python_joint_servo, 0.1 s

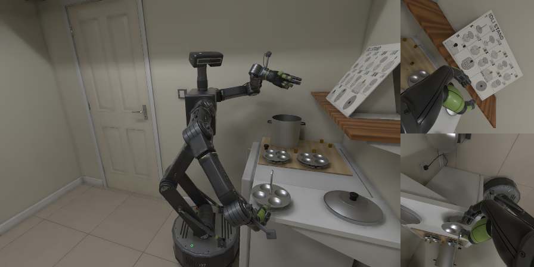R joints 42 92 -95 54 -2 78 -122, 300 -592 913, 64 77 -3, -12 6 -99, 17, tips 15 31 124, 24 62 125, 6 63 126, -10 40 66, -22 39 59. L joints 97 8 -62 103 -141 78 -20, 495 -157 1347, 37 -92 -11, -87 -38 32, 38, tips 15 -20 124, 24 -74 125, 6 -74 126, -10 -40 67, -21 -39 60. Torso joints 451. Base. Camera 133 -1226 1450, -11 94 -34, 99 10 -4
right.servo_j([0.742, 1.607, -1.662, 0.938, -0.030, 1.369, -2.123])
right.gripper.move(0.017)
right.move_thumb(0.015, 0.031, 0.124)
right.move_index(0.024, 0.062, 0.125)
right.move_middle(0.006, 0.063, 0.126)
right.move_ring(-0.010, 0.040, 0.066)
right.move_little(-0.022, 0.039, 0.059)
left.servo_j([1.690, 0.142, -1.087, 1.802, -2.464, 1.367, -0.353])
left.gripper.move(0.038)
left.move_thumb(0.015, -0.020, 0.124)
left.move_index(0.024, -0.074, 0.125)
left.move_middle(0.006, -0.074, 0.126)
left.move_ring(-0.010, -0.040, 0.067)
left.move_little(-0.021, -0.039, 0.060)
torso.move(0.451)
base.move(0.000, 0.000, 0.000)

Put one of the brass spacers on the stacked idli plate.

right.servo_j([0.740, 1.604, -1.664, 0.933, -0.028, 1.371, -2.124])
right.move_index(0.024, 0.063, 0.125)
right.move_little(-0.021, 0.039, 0.059)
left.servo_j([1.691, 0.139, -1.088, 1.799, -2.464, 1.367, -0.353])
left.gripper.move(0.039)
left.move_thumb(0.015, -0.020, 0.125)
left.move_index(0.024, -0.073, 0.125)
base.move(0.000, -0.001, -0.010)
